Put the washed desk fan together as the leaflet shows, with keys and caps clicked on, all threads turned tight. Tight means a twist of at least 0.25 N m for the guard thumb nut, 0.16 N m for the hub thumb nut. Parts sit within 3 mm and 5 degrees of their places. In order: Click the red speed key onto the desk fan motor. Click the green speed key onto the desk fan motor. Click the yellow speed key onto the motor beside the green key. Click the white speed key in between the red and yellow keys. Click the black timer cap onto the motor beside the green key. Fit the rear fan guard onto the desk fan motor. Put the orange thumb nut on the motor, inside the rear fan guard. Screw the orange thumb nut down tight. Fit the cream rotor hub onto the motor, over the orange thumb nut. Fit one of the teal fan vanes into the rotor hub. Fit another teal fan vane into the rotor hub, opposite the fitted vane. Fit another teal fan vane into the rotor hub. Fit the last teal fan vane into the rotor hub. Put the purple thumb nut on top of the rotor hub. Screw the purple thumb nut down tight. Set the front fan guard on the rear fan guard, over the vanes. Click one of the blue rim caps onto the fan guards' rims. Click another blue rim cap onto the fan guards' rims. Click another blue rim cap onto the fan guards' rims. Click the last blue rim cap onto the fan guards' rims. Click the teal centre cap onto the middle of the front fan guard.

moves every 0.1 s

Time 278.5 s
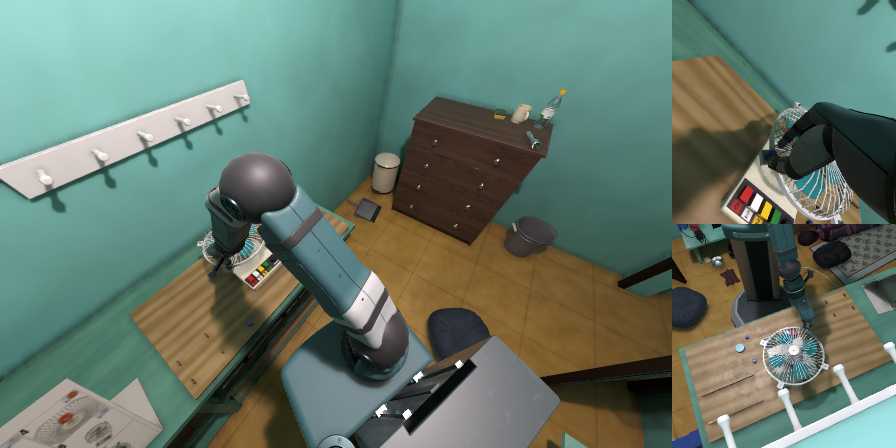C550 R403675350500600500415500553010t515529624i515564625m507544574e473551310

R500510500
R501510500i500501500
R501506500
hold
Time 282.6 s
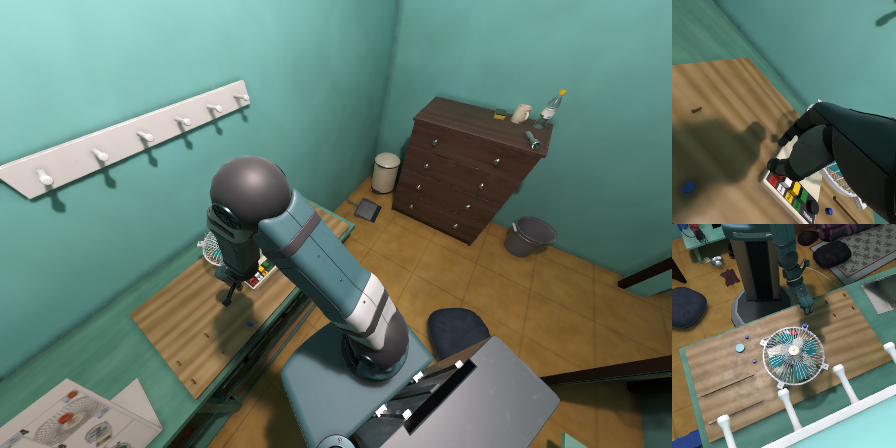C550 R414684331500600500411500545013t515527624i516566625m506544572e473549305

R520545462500494500500m500500502
R519544464500494500500m500500502
R516539469499495500500
R512531475499496500500
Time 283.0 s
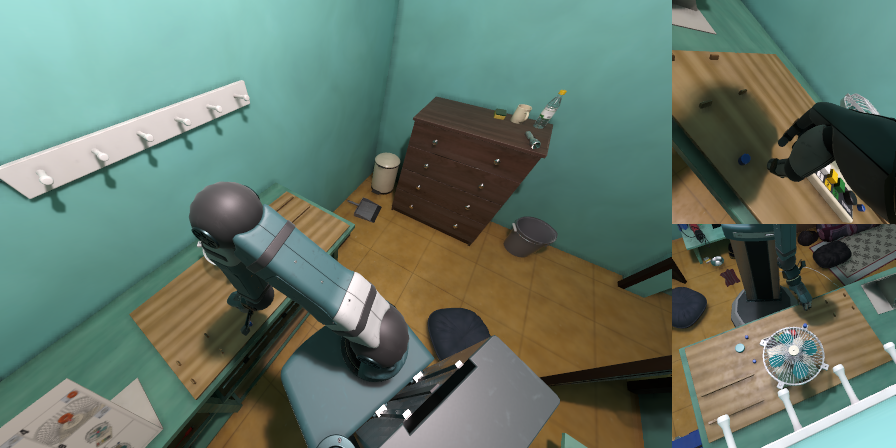C550 R421700319500600500408500539013t515527624i516566625m506543574e461560305

R508520484500497500500
hold
R501502498
hold
hold
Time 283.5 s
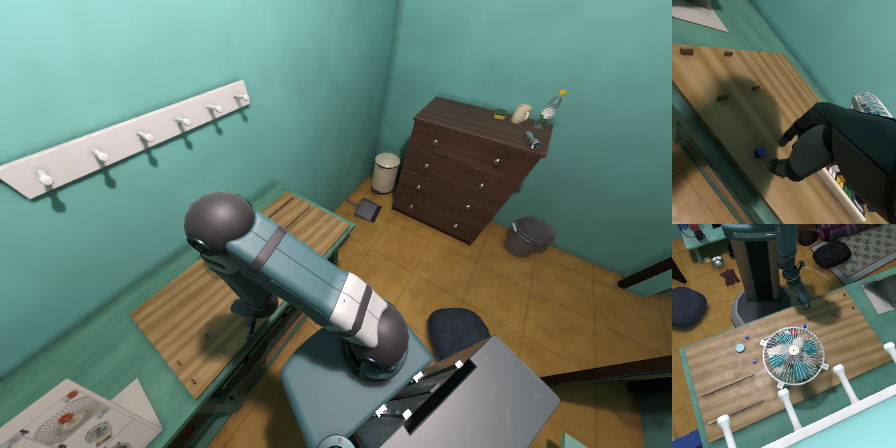C550 R423705314500600500407500536013t515527624i516566625m506544574e457565305

R497508493500498500500
R495515487500497500500
R496518489500497500500
R499516495
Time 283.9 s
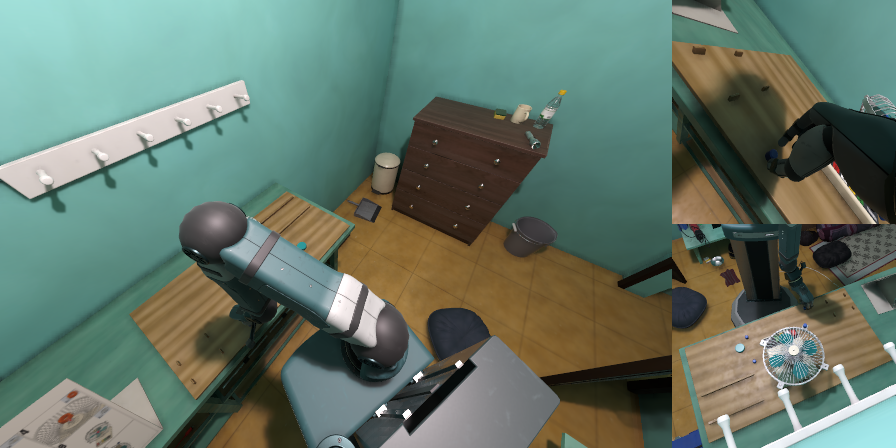C550 R422710311500600500406500533013t515527624i516566625m506544574e453569304

R500510499500500500500
hold
hold
Rt500504500i499496500
